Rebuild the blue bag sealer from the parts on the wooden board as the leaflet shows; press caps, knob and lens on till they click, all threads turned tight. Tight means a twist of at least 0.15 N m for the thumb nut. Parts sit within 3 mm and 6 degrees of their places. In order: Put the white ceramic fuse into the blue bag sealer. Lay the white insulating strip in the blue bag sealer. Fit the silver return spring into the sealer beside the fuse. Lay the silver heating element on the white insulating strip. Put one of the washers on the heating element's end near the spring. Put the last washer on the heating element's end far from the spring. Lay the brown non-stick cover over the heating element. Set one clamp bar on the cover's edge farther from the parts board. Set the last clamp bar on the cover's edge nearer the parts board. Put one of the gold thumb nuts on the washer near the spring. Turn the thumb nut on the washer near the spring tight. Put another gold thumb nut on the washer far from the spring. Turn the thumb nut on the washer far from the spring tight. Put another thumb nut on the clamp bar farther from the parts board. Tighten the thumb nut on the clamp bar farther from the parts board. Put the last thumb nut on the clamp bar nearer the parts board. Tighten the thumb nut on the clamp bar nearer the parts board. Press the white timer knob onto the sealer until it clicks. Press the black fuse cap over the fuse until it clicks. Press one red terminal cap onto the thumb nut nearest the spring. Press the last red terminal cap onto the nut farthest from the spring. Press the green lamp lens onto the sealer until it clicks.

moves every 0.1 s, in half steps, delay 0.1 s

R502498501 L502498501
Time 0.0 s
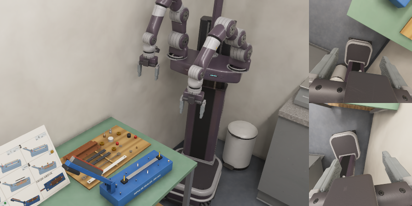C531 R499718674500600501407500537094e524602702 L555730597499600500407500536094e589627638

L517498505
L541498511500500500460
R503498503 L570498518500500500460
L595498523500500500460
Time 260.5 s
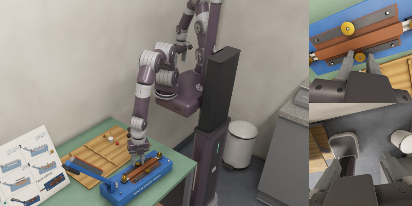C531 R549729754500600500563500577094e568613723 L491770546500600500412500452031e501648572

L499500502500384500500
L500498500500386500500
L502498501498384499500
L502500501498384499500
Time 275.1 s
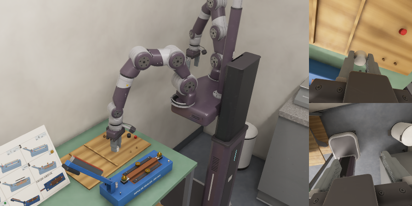C531 R569729736500600499563500578094e589613704 L463769570499600501545500589029e491649582

L533472397
L533472397499498498500
L535474398
L533474397
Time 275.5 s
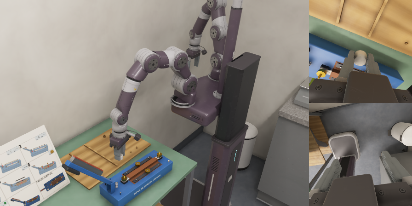C531 R570729736500600499563500578094e589613704 L470764548500600501544500590029e498647570

L534474395
L532476395
L526484393
L518494393
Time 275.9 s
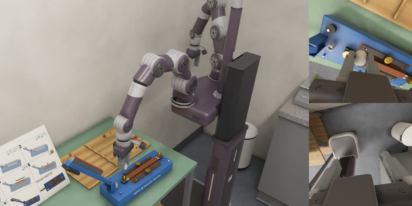C531 R570729736500600499563500578094e589613704 L477758524500600500544500590029e506649558

L503506400498502499500
L489514415
L479516439498504501500
L477512461
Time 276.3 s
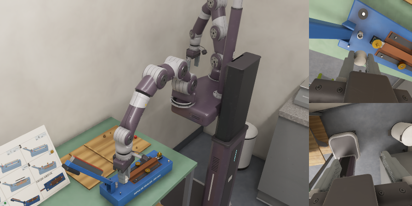C531 R570729736500600499563500578094e589613704 L477760506501600501545499589029e506657550

L486506482
L495500495
L500498500
hold
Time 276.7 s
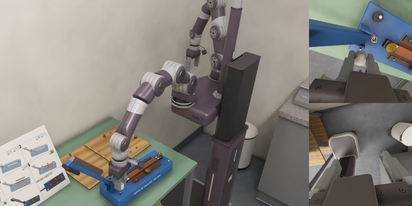C531 R570729736500600499563500578094e589613704 L474761500500600500546500589029e505662547

L499502502
L499514502
L502524501
L502526501
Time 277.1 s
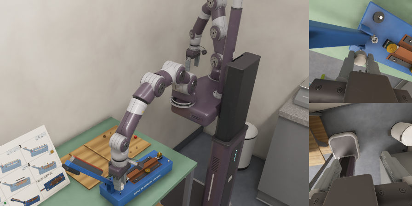C531 R570729736500600500563500578094e589613704 L474763501500600500546500589029e504663547

L500520500
L499514502
L501510502
L501508502
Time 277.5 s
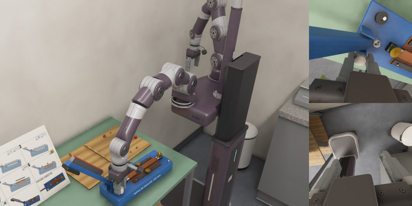C531 R570729736500600500563500578094e589613704 L474768500500600500546500589029e504666546

L502506501
L502506501
L502506501
hold
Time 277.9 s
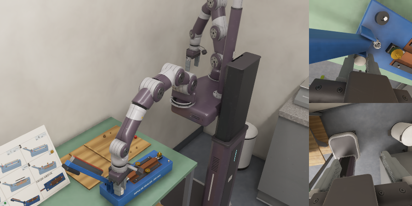C531 R570729736500600499563500578094e589613704 L474769500500600500546500589029e504668546

hold
L500500500
L499490502
L499488502
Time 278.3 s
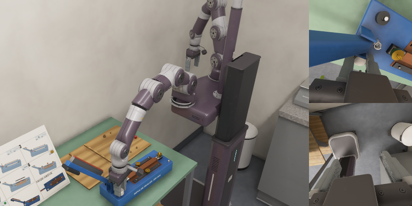C531 R569729736501600500563500578094e589613704 L474770500500600500546500589029e503668545

hold
hold
hold
L502500501
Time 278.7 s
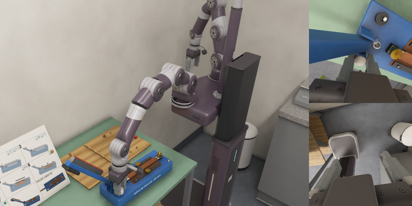C531 R570729736500600500563500578094e589613704 L474769501500600500546500589029e503667546

L501502502
L501506502
L501508502
hold
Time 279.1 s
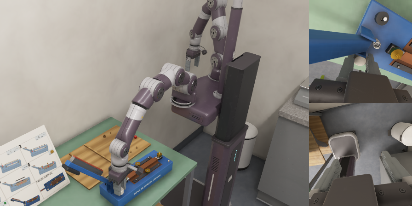C531 R570729736500600499563500578094e589613704 L474769501500600500546500589029e503668546

hold
hold
hold
L502504501
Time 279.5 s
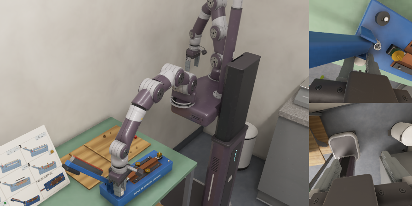C531 R570729736500600500563500578094e589613704 L474770501500600500546500589029e503668546

L502514501
L499518502
L499516502
L499520502
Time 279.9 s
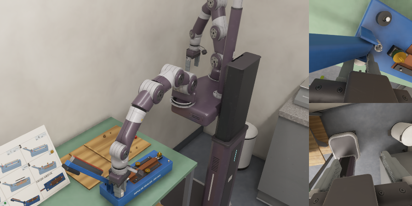C531 R570729736500600499563500578094e589613704 L474772501500600499546501589029e503670545

L499526502
L499532502
L499538502
hold
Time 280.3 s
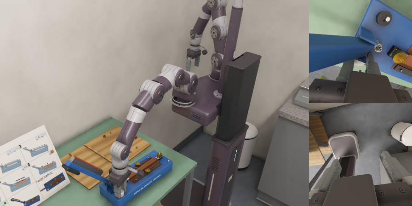C531 R570729737500600499563501578094e589613704 L474773501499600499546501589029e503671545

hold
hold
hold
L500512500
L502498501
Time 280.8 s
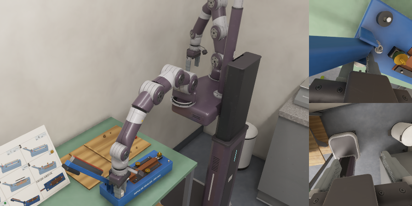C531 R570729737500600499563500578094e589613704 L474774501499600499546501589029e503672545

L502494501
hold
hold
L500494500502500501510
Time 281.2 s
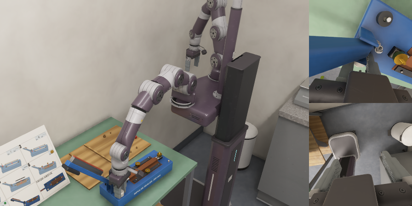C531 R569729736501600500563500578094e589613704 L474774501500600499546501589028e503670545

L500494500502500501507
hold
L503498503
L503494503
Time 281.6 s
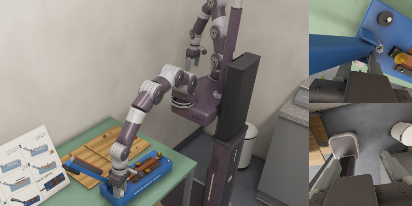C531 R570729736500600500563500578094e589613704 L474773500499600500546500589035e503670545

L501472502
L501448502
L505434505
L513438512501498498500
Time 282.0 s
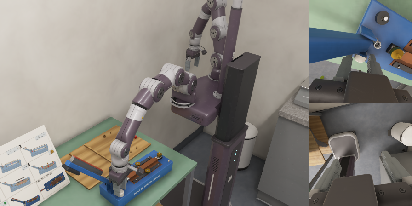C531 R569729736501600500563500578094e589613704 L474768500499600500546500589035e504666546

L531456533
L546478560501498498494
L539494589500500500500
L519502608500504500500
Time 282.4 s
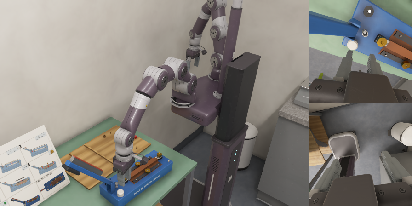C531 R570729736501600500563500578094e589613704 L480759507500600500545500589033e508654551

L502508618501508498500
L494512618502510499500
L490516617502508501500
L492518618502508501500
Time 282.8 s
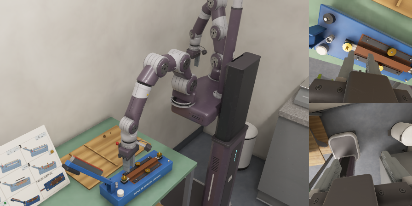C531 R570729736501600500563500578094e589613704 L481760533500600499549500587029e506645564

L496518619502508501500
L496518617502508501500
L494520618502510501500
L492520618502510501500
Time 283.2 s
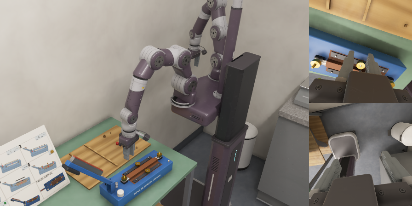C531 R570729736501600500563500578094e589613704 L479764557500600499554500584029e501643576

L492520618502508501500
L494520618502508501500
L493518616502508501500
L493518616502510501500
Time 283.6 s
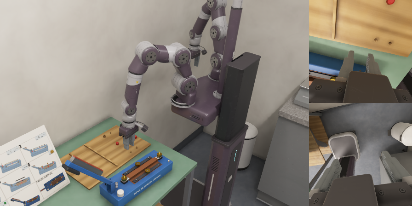C531 R569729736501600500563500578094e589613704 L478768578500600499558500581029e496644586

L494520616502510501500
L493520616502508501500
L493520614501508502500e489520588
Re500500500 L493518606501508502500e497520584
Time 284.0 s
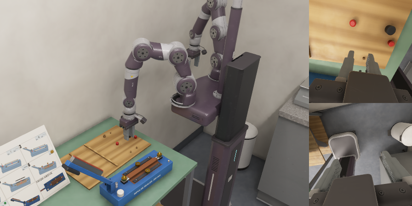C531 R570729736501600500563500578094e589613704 L476772602500600500563500577029e490647603

L494512585502506501500e499516568
L496508563502504501500e498512549
L499506535e499508527
L499500512502502501500e499504510
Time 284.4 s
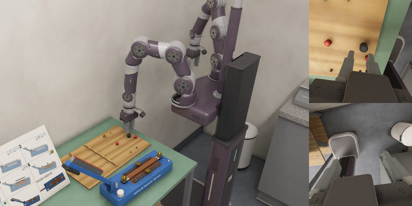C531 R569729736501600499563500578094e589613704 L475776621500600500567500574029e489650618

Le499502502
hold
L502502499500500500500
L501514498
